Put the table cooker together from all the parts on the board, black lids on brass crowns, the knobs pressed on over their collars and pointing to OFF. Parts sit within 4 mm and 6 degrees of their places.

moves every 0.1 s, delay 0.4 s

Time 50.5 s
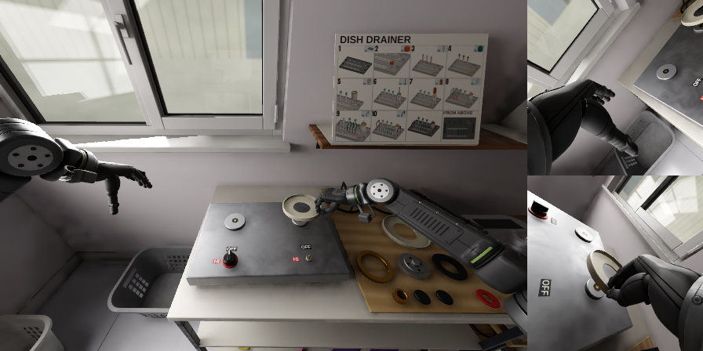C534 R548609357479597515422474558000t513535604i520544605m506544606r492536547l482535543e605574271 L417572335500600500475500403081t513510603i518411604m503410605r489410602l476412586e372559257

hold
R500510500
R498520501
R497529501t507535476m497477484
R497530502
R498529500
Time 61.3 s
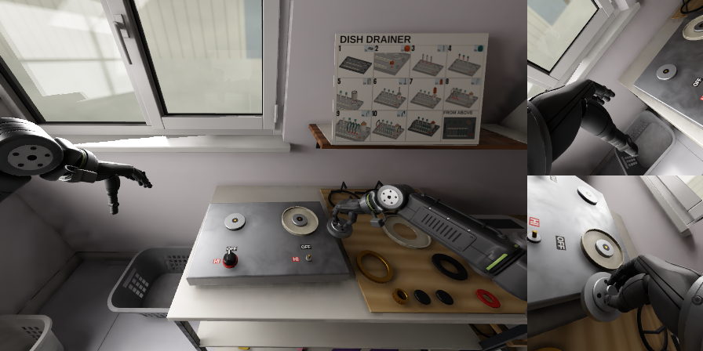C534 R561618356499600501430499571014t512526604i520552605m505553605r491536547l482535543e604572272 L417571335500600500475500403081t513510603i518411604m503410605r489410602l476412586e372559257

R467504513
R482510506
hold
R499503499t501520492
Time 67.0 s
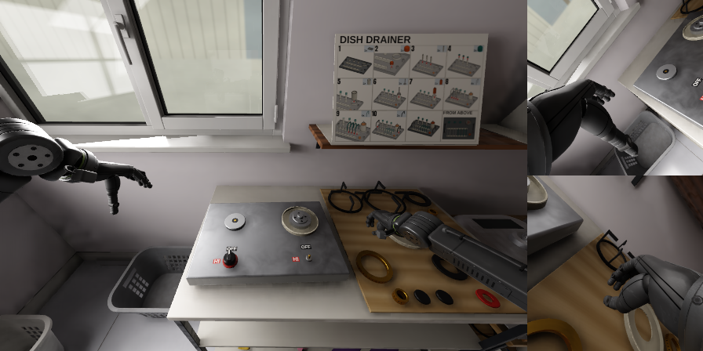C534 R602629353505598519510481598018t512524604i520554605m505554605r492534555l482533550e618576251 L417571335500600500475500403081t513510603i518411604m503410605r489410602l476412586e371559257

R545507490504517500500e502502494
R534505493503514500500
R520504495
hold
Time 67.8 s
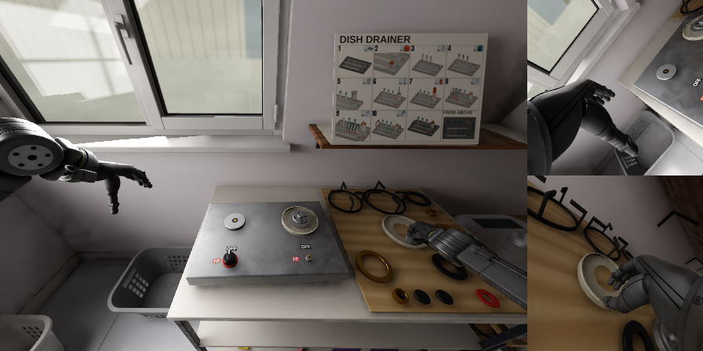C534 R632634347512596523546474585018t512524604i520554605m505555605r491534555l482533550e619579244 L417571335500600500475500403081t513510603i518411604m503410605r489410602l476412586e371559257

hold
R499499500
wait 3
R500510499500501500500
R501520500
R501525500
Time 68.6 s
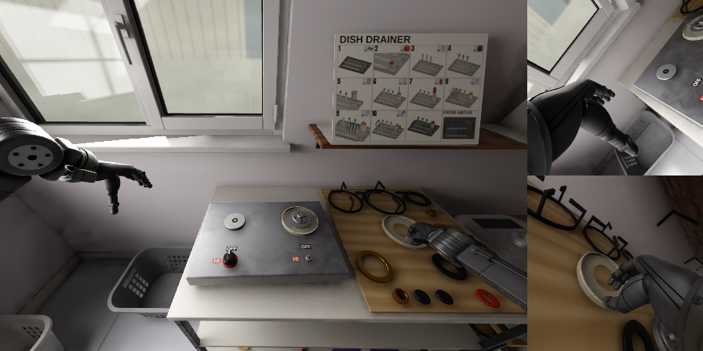C534 R631634348512596523546474585018t512524604i520554605m505555605r491534555l482533550e619579244 L417571335500600500475500403081t513510603i518411604m503410605r489410602l476412586e371559257

R500521499
R500512499
R500505498
hold
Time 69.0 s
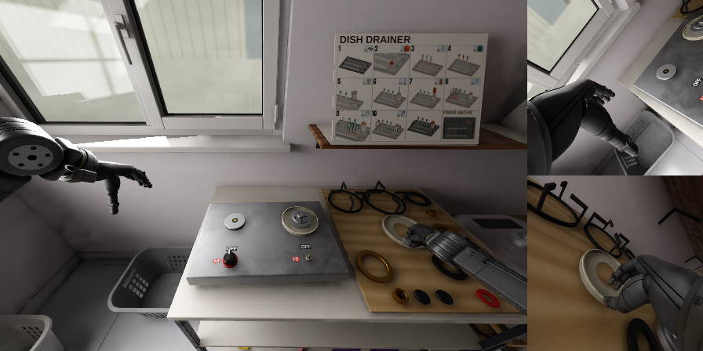C534 R632638348513596523547474584018t512524604i520554605m505555605r491534555l482533550e619580245 L417571335500600500475500403081t513510603i518411604m503410605r489410602l476412586e371559257

Rt500502500i500499500m500498500
Rt500504500i500496500m500495500
hold
Rt500504500i500496500m500495500
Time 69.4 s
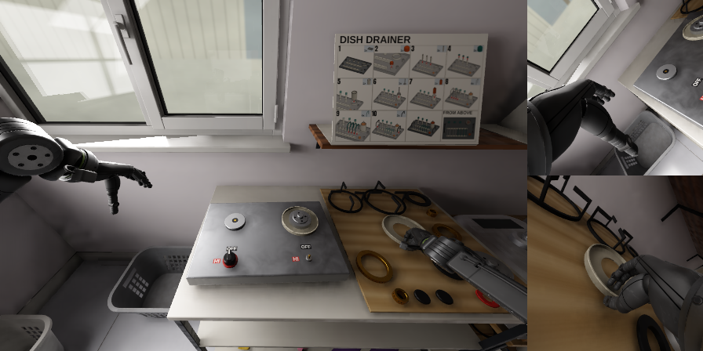C534 R632642348513596523547474584017t513524604i520554605m505555605r491534555l482533550e618583246 L417571335500600500475500403081t513510603i518411604m503410605r489410602l476412586e372559258

Rt500504500i500496500m500495500
Rt500504500i500496500m500495500
Rt500504500i500496500m500495500
Rt500504500i499496500m500495500
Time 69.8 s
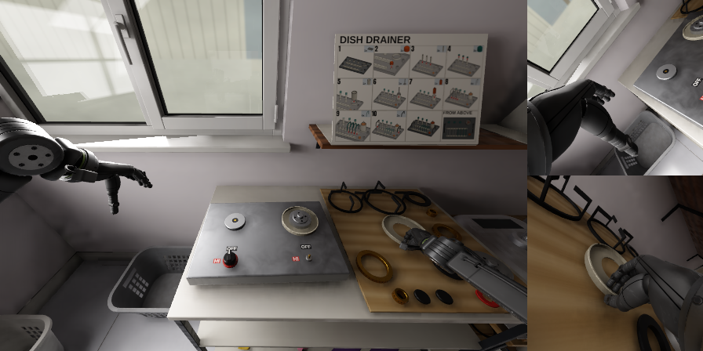C534 R632642348513597523547474584010t512527604i520550605m505550605r491534555l482533550e618583246 L417571336500600500475500403081t513510603i518411604m503410605r489410602l476412586e372559258

Rt500504500i499496500m500500499
Rt500505500i500496500m500500499
Rt502515494i499494497m499491495r500500499l500500499
Rt504529484i496487493m498483491r500500497l500500498
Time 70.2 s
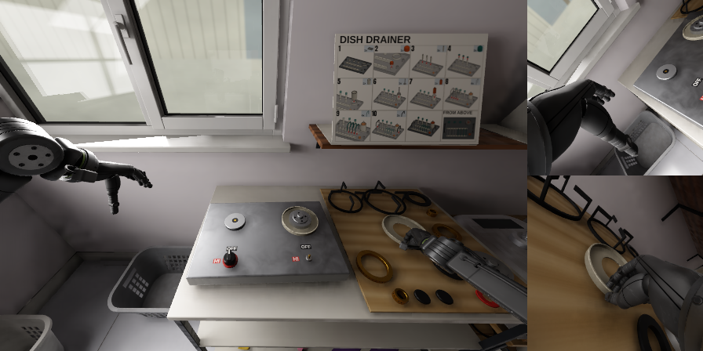C534 R632642348513597523547474584002t513531605i520546605m506545606r491534555l482533550e618583246 L417571335500600500475500403081t513510603i518411604m503410605r489410602l476412586e371559258

Rt506538473i494481488m497478486l501500498
Rt506537474l501501498
R500499499500500500500t507536475i499480489r500500498l501501498
Rt506535476i496481489r500500498
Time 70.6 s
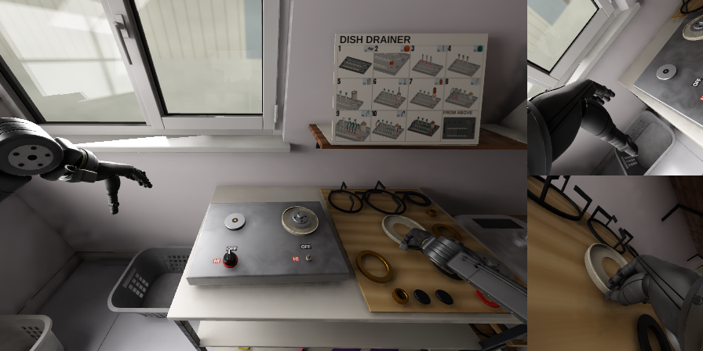C534 R632642348513597523547474584000t513533605i520544605m506544605r491534555l482533550e618583246 L417571335500600500475500403081t513510603i518411604m503410605r489410602l476412586e371559258

Rr500500498l500500498
hold
R500497499r500500498l500500498
R500488499
R500477499
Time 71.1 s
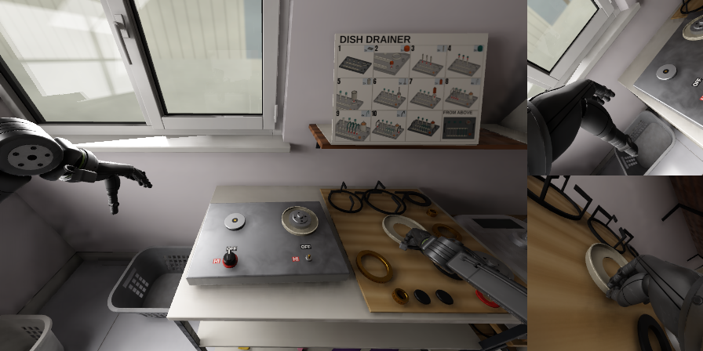C534 R632642348513597523547474584000t513535604i520544605m506544605r492534551l482534546e617583246 L417571335500600500475500403081t513510603i518411604m503410605r489410602l476412586e371559257

R500468499r500501498l500501499
R500463499
R498462500
R496462500
R488464500500498500500t505533477m497477484r500501499l500501499
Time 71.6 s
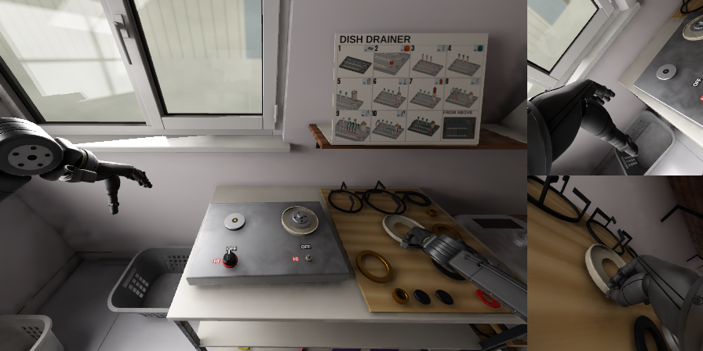C534 R632639347513597523547474584000t513535603i520544605m506544605r492534549l482534544e618581245 L417571335500600500475500403081t513510603i518411604m503410605r489410602l476412586e371559257

R479466499500496500500e504486499
R463473499500492500500e503488499
R448478499500489500500
R437484500500486500500
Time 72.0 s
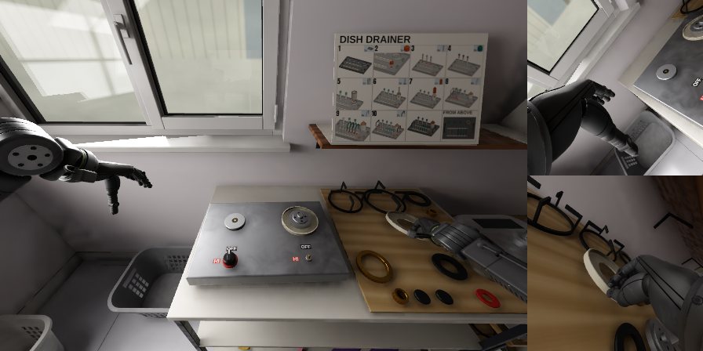C534 R631627348513597523547474584000t513536603i520545605m506544606r492534548l482535544e620577244 L417571335500600500475500403081t513510603i518411604m503410605r489410602l476412586e371559257

R432487500500485500500
R430489500501484500500
R430489500501484501500t504533478i495480489r500501500
R430489500500484501500e492502519
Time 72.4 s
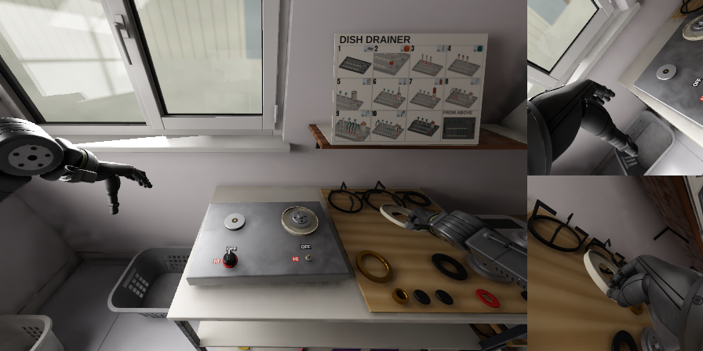C534 R618617348511597523539474588000t513536603i520545605m505544606r492535547l481536543e621573243 L417571335500600500475500403081t513510603i518411604m503410605r489410602l476412586e371559257

R430488500500484501500e489501524
R430488500500484500500e488501525
R430489500500484500500e486501527
R431489500500484500500
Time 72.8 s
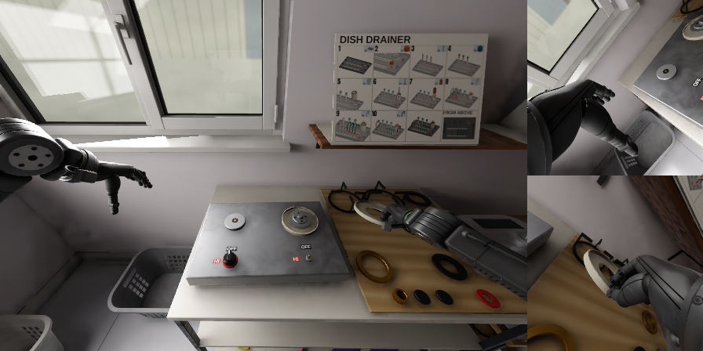C534 R594613349506597525522474594000t513536603i520545605m505544606r492536547l481536543e619574248 L417571335500600500475500403081t513510603i518411604m503410605r489410602l476412586e371559257

R431489500500484501500
R431489500501484501500
R431488500501485501500
R431488499501485500500e472500534
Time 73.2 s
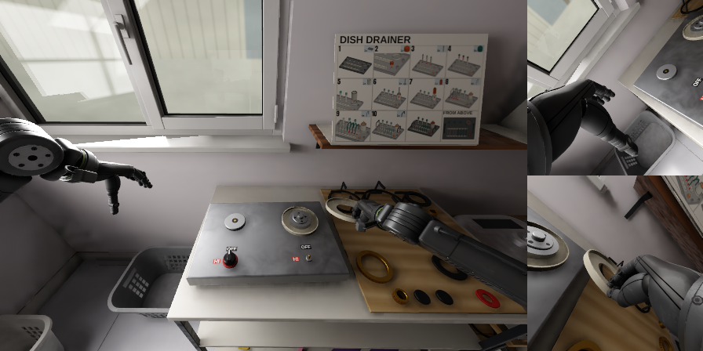C534 R573610349502597526506474596000t513536603i520545605m505544606r492536547l481536543e616574255 L417572335500600500475500403081t513510603i518411604m503410605r489410602l476412586e371559257

R431488499500484500500e470498534
R431488499500484500500e468496533
R431489500500484501500t503532479e463497533
R431488500501485501500e462496531
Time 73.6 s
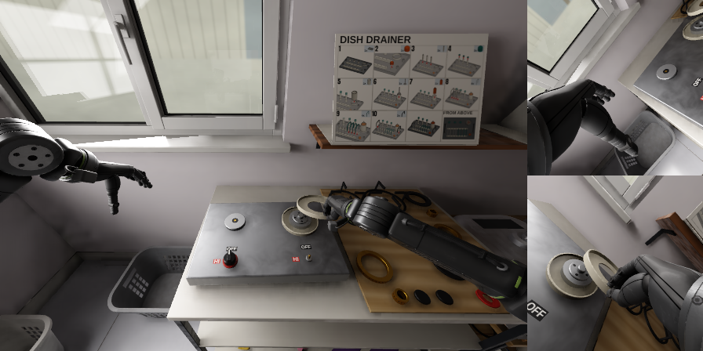C534 R545606350496597525486474596000t513536603i520545605m505544606r492536547l481536543e607575269 L417572335500600500475500403081t513510603i518411604m503410605r489410602l476412586e372559257

R432489500501485501500e460496529
R432488500501484501500e456494528
R432490499500484501500e455494525
R436499499501485500500
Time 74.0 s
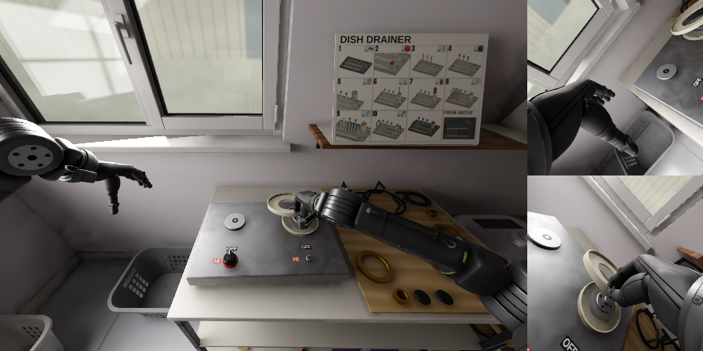C534 R524602350493597524471475592000t513536603i520545605m505544606r492536547l481536543e598574277 L417572335500600500475500403081t513510603i518411604m503410605r489410602l476412586e372559257

R443509499501486500500
R461520499501488501500
R479524499500490501500
R494519499t504532480m497477483
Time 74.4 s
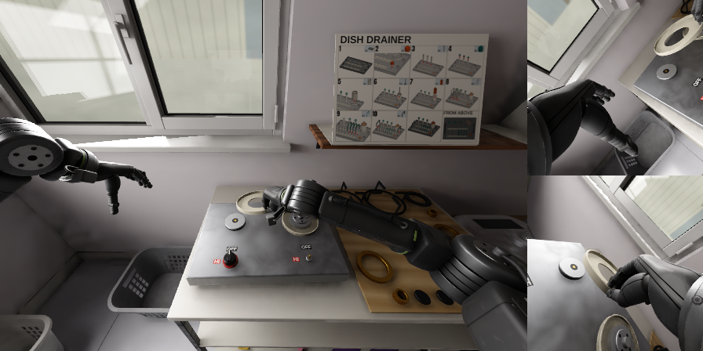C534 R500599351488597522454475585000t513536603i520545605m505544606r492536547l481536543e584572287 L417572335500600500475500403081t513510603i518411604m503410605r489410602l476412586e372559257

R500510499
hold
R501499499501500501500
R501499499
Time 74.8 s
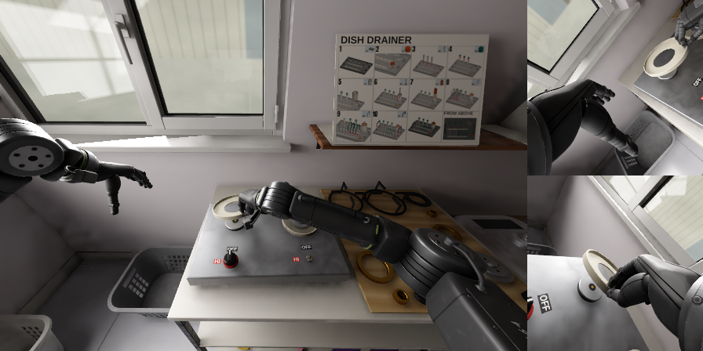C534 R484605351485597520441475577000t513536603i520545605m505544606r492536547l481536543e573576291 L417572335500600500475500403081t513510603i518411604m503410605r489410602l476412586e372559257

hold
R501501499
R500509500
R499518500
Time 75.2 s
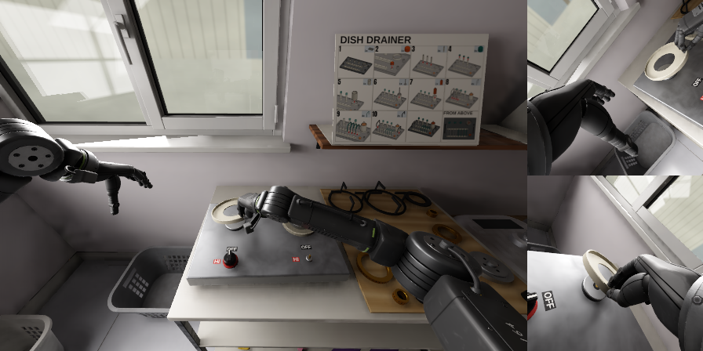C534 R484607351484597520440475576000t513536603i520544605m506544606r492536547l481536543e572576291 L417572335500600500475500403081t513510603i518411604m503410605r489410602l476412586e372559257

R499526501
R499529502
R499529501e495513497
R500526500
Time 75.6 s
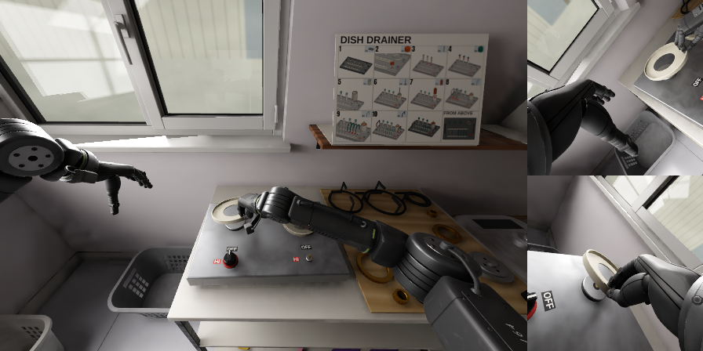C534 R484609352484597520440474576000t513536603i520544605m506544606r492536547l481536543e572578291 L417572335500600500475500403081t513510603i518411604m503410605r489410602l476412586e372559257

R501521498
R502517497
R504511495
R505507493
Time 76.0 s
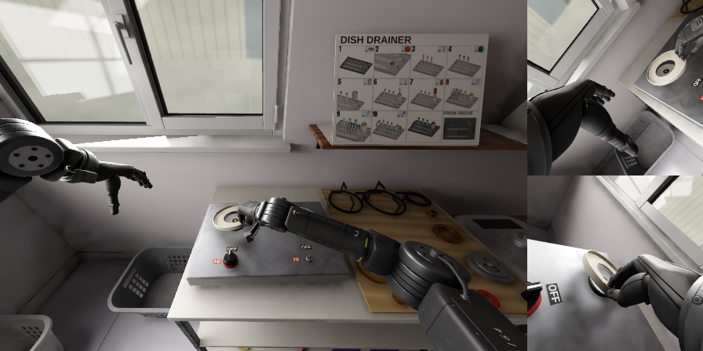C534 R483619352484597520440474576000t513536603i520544605m506544606r492536547l481536543e571583290 L417572335500600500475500403081t513510603i518411604m503410605r489410602l476412586e372559257

R505506494
R503508496
R501510497
R501510498t502526486i496485492m498482488
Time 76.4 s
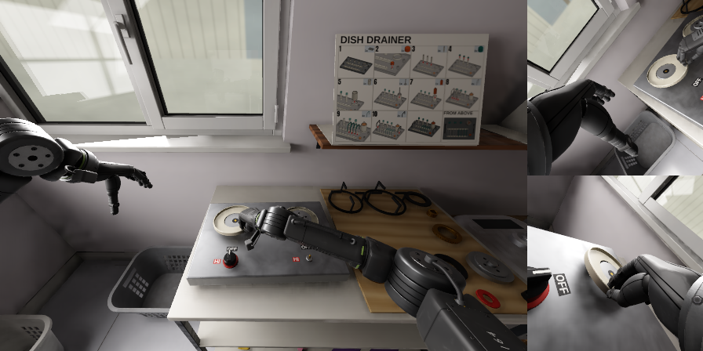C534 R484625352484597520440474576000t513535603i520544605m506544606r492536547l481536543e571586288 L417572335500600500475500403081t513510603i518411604m503410605r489410602l476412586e372559257

Rt500509497i499495498m499493497
R501503499t500500499i500501500m500501500
Rt500500499i500502500m500502500
Rt500499500i500502500m500502500
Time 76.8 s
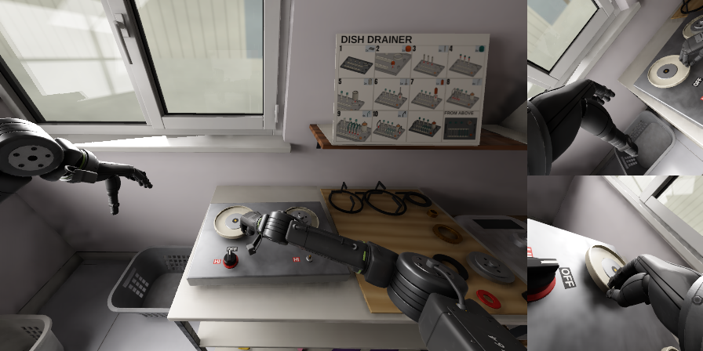C534 R484628351484597520440474576000t513535603i520544605m506544605r492536547l481536543e571588287 L417572335500600500475500403081t513510603i518411604m503410605r489410602l476412586e372559257

Rt500499500i499502500m500502500
Rt500495500i500506500m500507499r500499501l500499501
Rt500492500i500507500m500508499l501498504
Rt500494500r500498505l500499503
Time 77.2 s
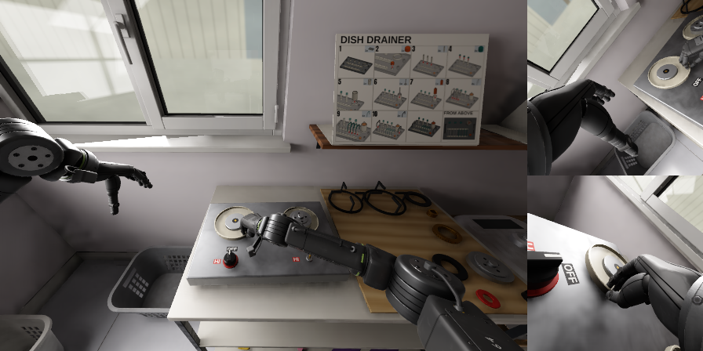C534 R484629351484597520440474576000t512533604i520546605m505546606r492536547l481536543e571588287 L417572335500600500475500403081t513510603i518411604m503410605r489410602l476412586e372559257

Rt500496501r500499504l501499504
Rl500499503
Rr500500502l500499503
Rt501498501l500499502
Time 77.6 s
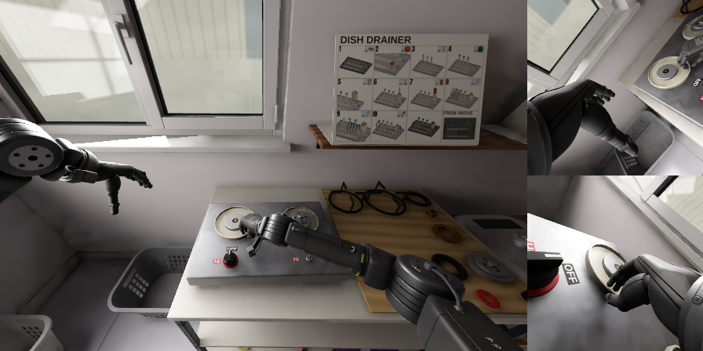C534 R484629351484597520440474576014t512526604i520553605m505554605r492535549l482534545e571588287 L417572335500600500475500403081t513510603i518411604m503410605r489410602l476412586e372559257

Rm500499500r500500502l500500501
Rt501497500l501500501
R500499499r500500502
hold
Rt501497501
hold
R501499498t500498501
hold
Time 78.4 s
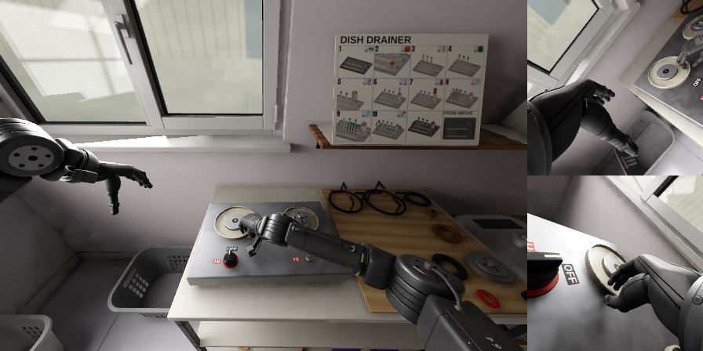C534 R484629351484597520440474576017t513524604i520554605m505554605r492534555l482533550e571588287 L417572335500600500475500403081t513510603i518411604m503410605r489410602l476412586e372559257

hold
hold
Rt500499500
R502500499
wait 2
Rt499499500
hold
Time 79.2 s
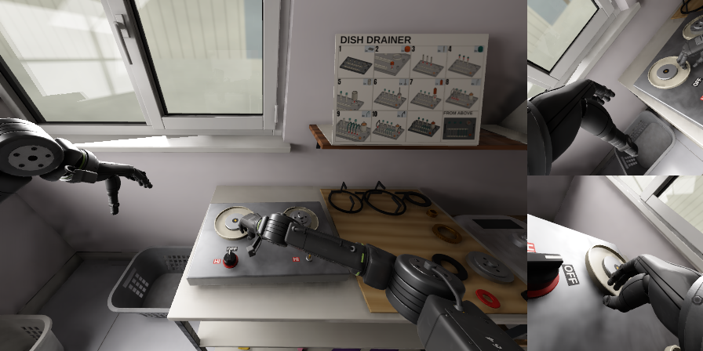C534 R484629351484597520440474576017t513524605i520554605m505554605r492534555l482533550e571588287 L417572335500600500475500403081t513510603i518411604m503410605r489410602l476412586e372559257

hold
R501488499
R503477499
R513471502499504500500t499500500
R527473505498508500500t500497500i500503500m500503500e517484501
R544483510497514499500t500493500i500508500m500508500e524488496
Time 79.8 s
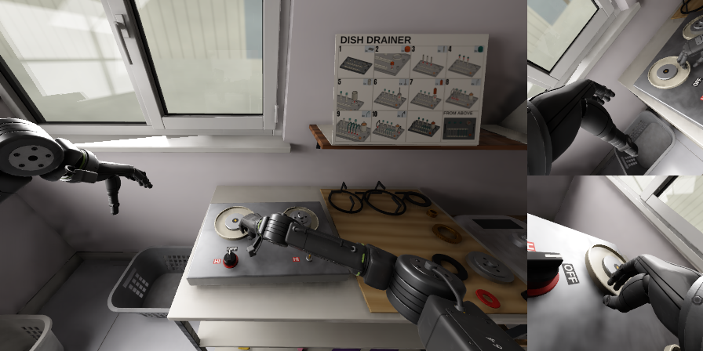C534 R485629351484597520440474576017t513524605i520554605m505554605r492534555l482533550e571588287 L417572335500600500475500403081t513510603i518411604m503410605r489410602l476412586e372559257

R556491514497518499500m500508500e528492492
R563498515496521499500
R566500516495523500500
R566500516495523500500
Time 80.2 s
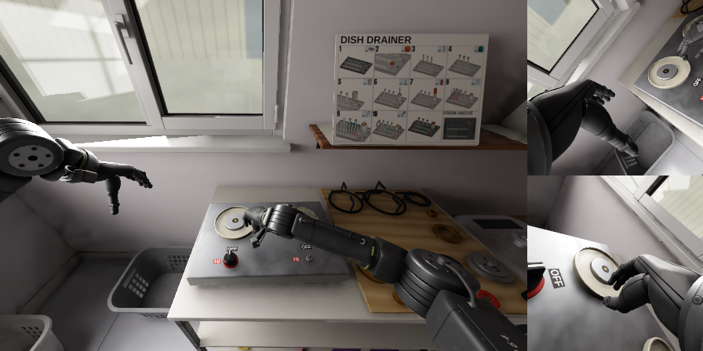C534 R492620353485597520447476581023t512521605i520557605m505557605r492534555l482533550e577583287 L417572335500600500475500403081t513510603i518411604m503410605r489410602l476412586e372559257

R566500516495523499500
R566500516495523499500e519493491
R566501516495523499500
R566500516495523499500
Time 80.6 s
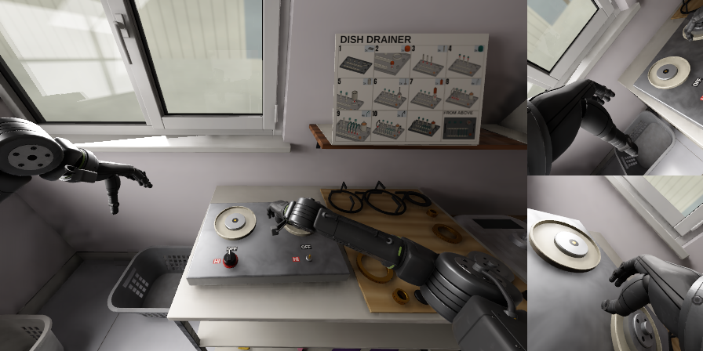C534 R514619358490598517469480593032t512517605i520562605m505562605r492534555l482533550e586582283 L417571335500600500475500403081t513510603i518411604m503410605r489410602l476412586e372559257

R566500516495523499500
R566500516496523499500
R566501516496523499500
R566500516496523499500e504492500
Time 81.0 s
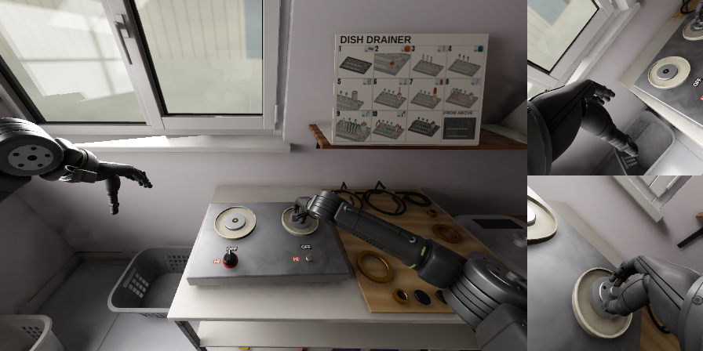C534 R534620363495599514492486599032t512517605i520562605m505562605r492534555l482533550e592581280 L417572335500600500475500403081t513510603i518411604m503410605r489410602l476412586e372559257

R566502516495523499500e501489503
R562508515495523499500e495494506
R555516513496521499500e490500508
R537524508497518499500e487505508
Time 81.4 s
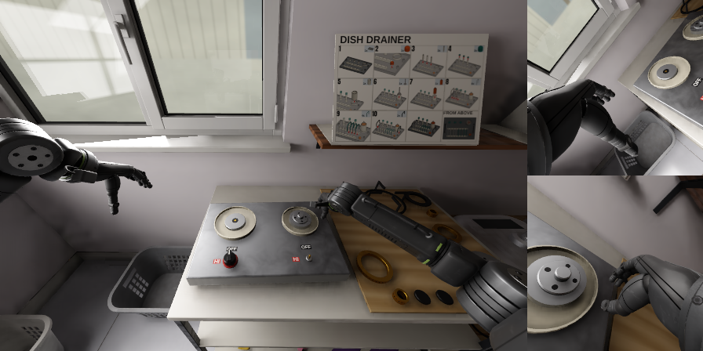C534 R560620369499600508523492597032t512517605i520562605m505562605r492534555l482533550e596579278 L417572335500600500475500403081t513510603i518411604m503410605r489410602l476412586e372559257

R520526504498513499500
R507519501499508499500
hold
hold
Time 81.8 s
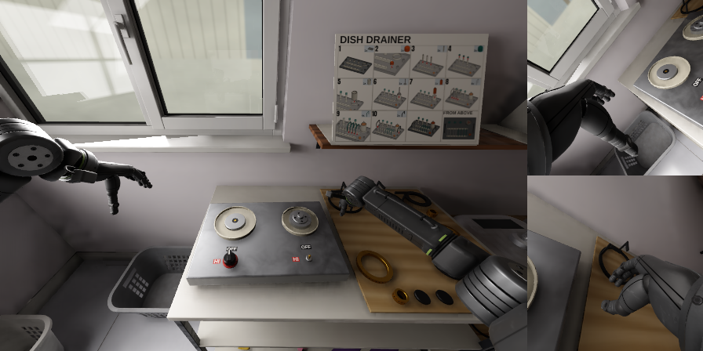C534 R579625374500600503547498588032t512517605i520562605m505562605r492534555l482533550e594578280 L417572335500600500475500403081t513510603i518411604m503410605r489410602l476412586e372559257

hold
hold
B500497499
B501489494
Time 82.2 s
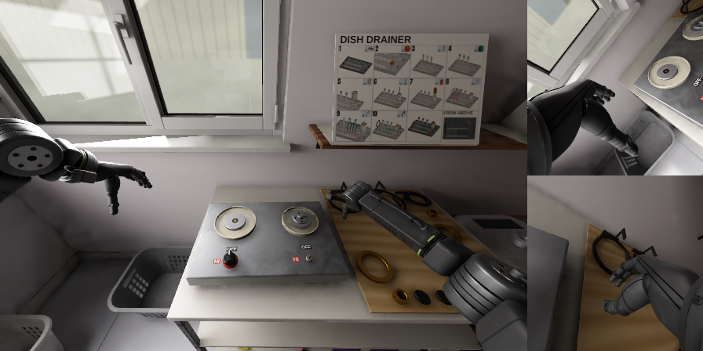C534 R581630374501600501553498585032t512517605i520562605m505562605r492534555l482533550e591579281 L417572335500600500475500403081t513510603i518411604m503410605r489410602l476412586e372559257

B502476487
B503463480
B504452475
B504444470
B504437467
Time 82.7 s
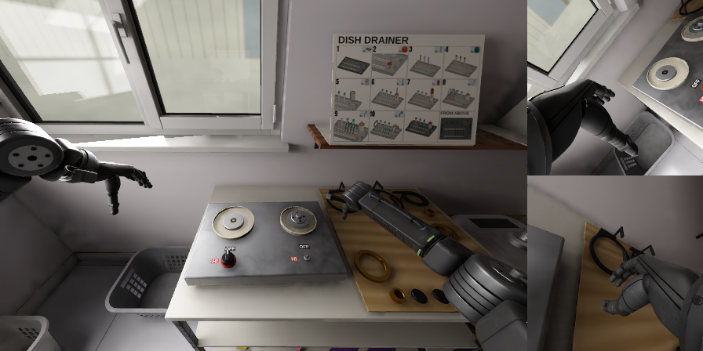C534 R582629374502600501553498585032t512517605i520562605m505562605r492534555l482533550e594579281 L418572335501600500475500403081t513510603i518411604m503410605r489410602l476412586e374559257

B504434465
B504433465
B504434465
B504438467
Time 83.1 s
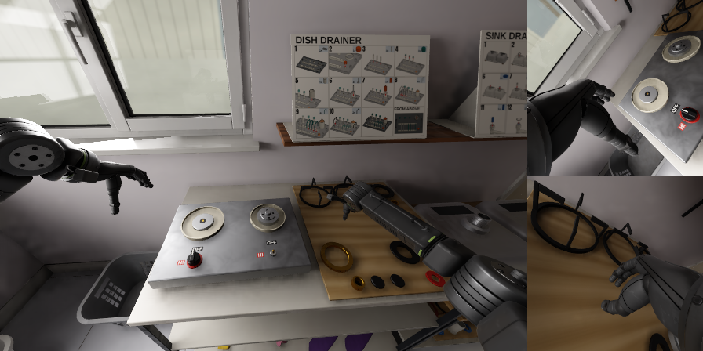C534 R581630374501600501553498585032t512517605i520562605m505562605r492534555l482533550e592579280 L418572335500600500475500403081t513510603i518411604m503410605r489410602l476412586e372559257

B504445471
B503455476
B502466481
B501478488
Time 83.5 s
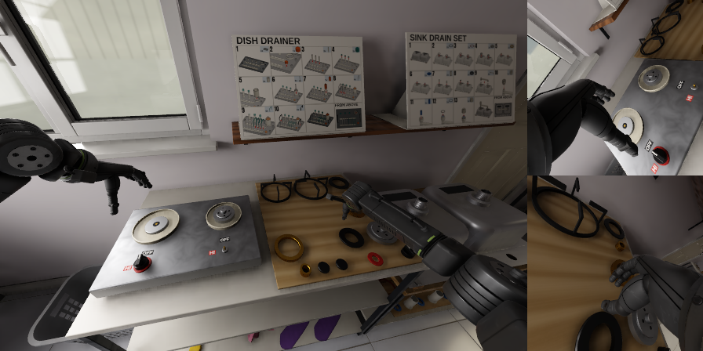C534 R581630374501600502553498585032t512517605i520562605m505562605r492534555l482533550e587579282 L417571335500600500475500403081t513510603i518411604m503410605r489410602l476412586e367559256

hold
hold
hold
hold
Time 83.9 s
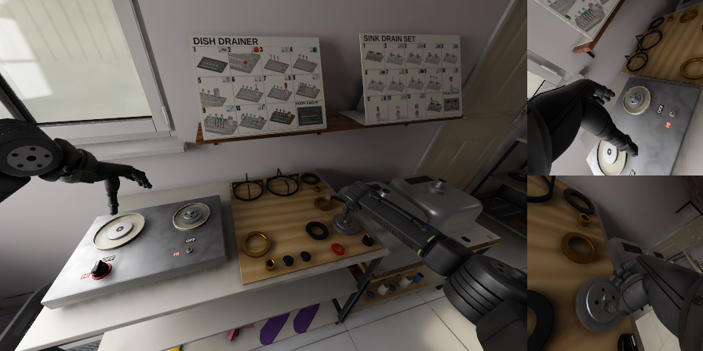C534 R580630374501600502553498585032t512517605i520562605m505562605r492534555l482533550e588579282 L417571335499600500475500403081t513510603i518411604m503410605r489410602l476412586e369559257

hold
hold
hold
hold
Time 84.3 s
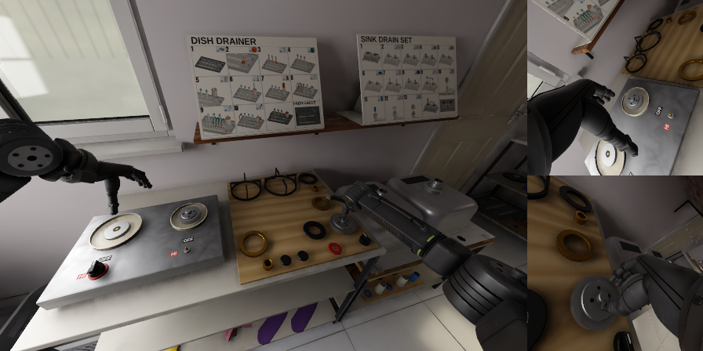C534 R581630374501600502553498585032t512517605i520562605m505562605r492534555l482533550e592579281 L417572335500600500475500403081t513510603i518411604m503410605r489410602l476412586e372559257

hold
R502506499
R505512498500499501500
R505518498
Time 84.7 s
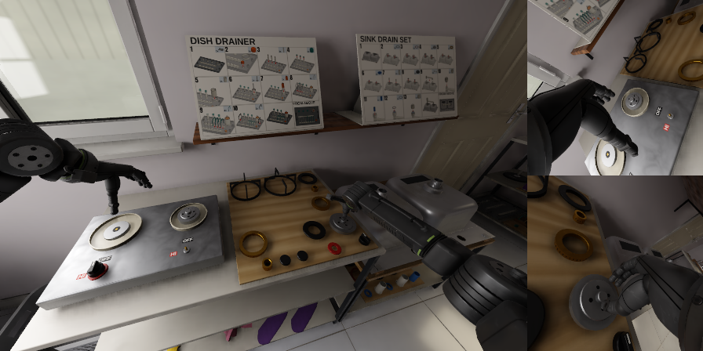C534 R581630374501600502553498585032t512517605i520562605m505562605r492534555l482533550e591579281 L417572335500600500475500403081t513510603i518411604m503410605r489410602l476412586e371559257

R503519498
R501516499
R500512499
R500507499
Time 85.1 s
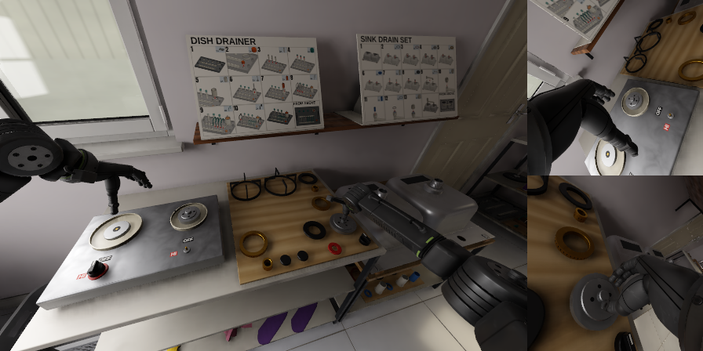C534 R582633374501600501552499585032t512517605i520562605m505562605r492534555l482533550e591581281 L417572335500600500475500403081t513510603i518411604m503410605r489410602l476412586e372559257

hold
hold
Rt500503500i500498500m500497500
Rt500505500i500496500m500495500
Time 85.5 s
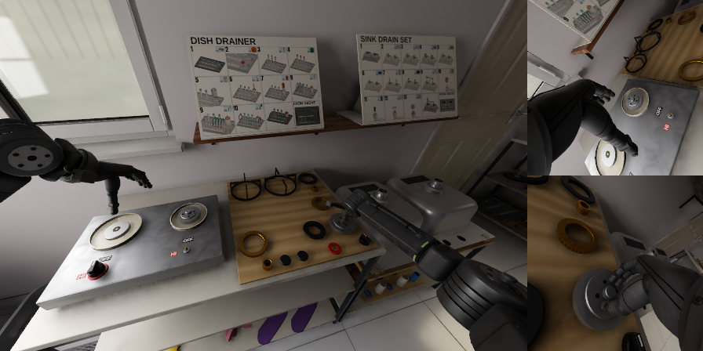C534 R582638374501600501552499586032t512517605i520562605m505562605r492534555l482533550e590583280 L417572335500600500475500403081t513510603i518411604m503410605r489410602l476412586e372559257

Ri500496500
Rt500505500i500496500m500495500
Rt500505500i500496500m500495500
Rt500505500i500496500m500495500
Rt500506500i500495500m500500499
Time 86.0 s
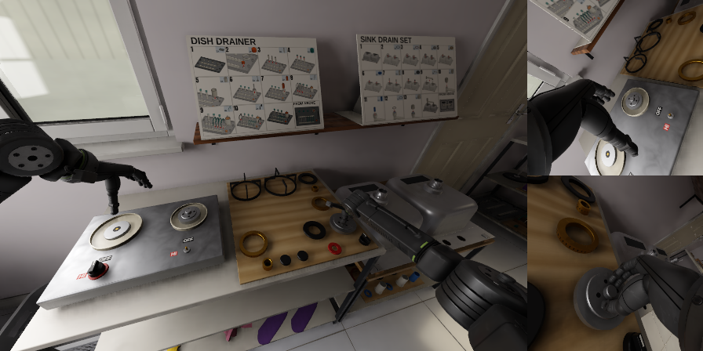C534 R582638374500600501552499586028t512518605i520559605m505559605r492534555l482533550e590583281 L417572335500600500475500403081t513510603i518411604m503410605r489410602l476412586e372559257

Rt500506500i499500500
Rt500506500m500501500
Rt500507499
Rt500507499
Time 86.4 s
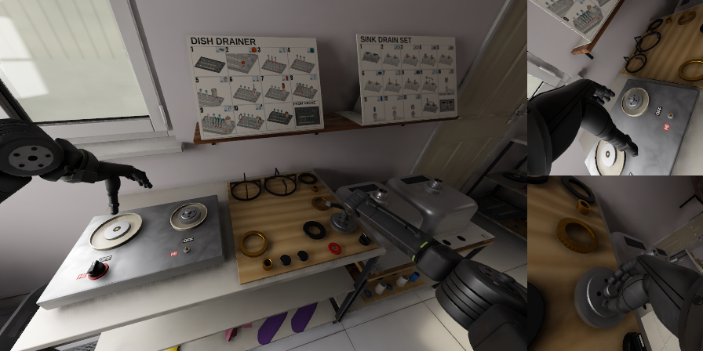C534 R582638374500600501552499585021t513522605i520555605m505555606r492534555l482533550e590583281 L417572335500600500475500403081t513510603i518411604m503410605r489410602l476412586e372559257

Rt501504499
Rt501509497i500494499m500495498
Rt502516494i499490497m499490496r500500498l500500498
Rt502521491i499488496m499488495
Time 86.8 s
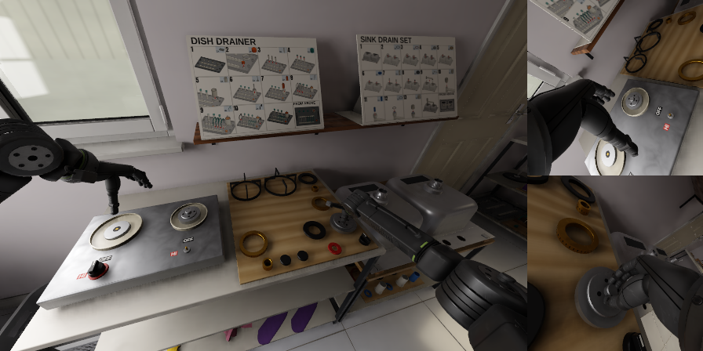C534 R582638374500600501552499586018t512526605i520557606m505558606r492534555l482533550e590583281 L417572335500600500475500403081t513510603i518411604m503410605r489410602l476412586e372559257

Rt502520492r500500498
Rr500500498l501500498
Rr500500498
Ri498489497r500500498l501500498
hold
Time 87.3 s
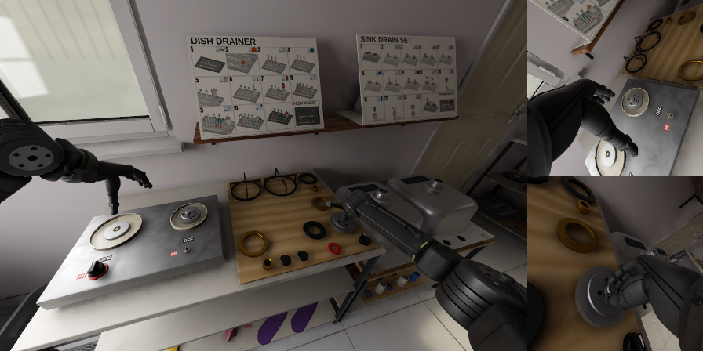C534 R582638374500600501552499585014t513529604i520555605m505556605r492534553l482533548e590583281 L417572335500600500475500403081t513510603i518411604m503410605r489410602l476412586e372559257

R501499498r499500498l500500498
R503490498500499500500
R508478497500497500500r500500498l500500498
R520464495501492500500
R532456491501487500500
